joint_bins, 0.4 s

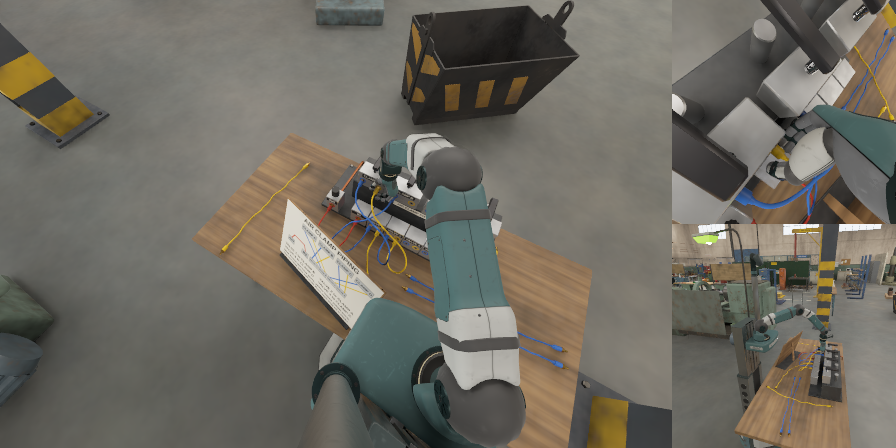R joints -37 66 71 46 124, 538 386 1000, -6 57 -82, 1 -82 -58, 27, tips 16 26 124, 21 68 125, 4 68 125. Torso joints 880. Base. Head 34 63. Camera -8 208 1811, 38 25 -89, 55 -83 0

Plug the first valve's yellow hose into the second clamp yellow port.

129 121 138 126 127 77 128 128 128 128 128 128 128 127 128 128 128 128 128 128 128
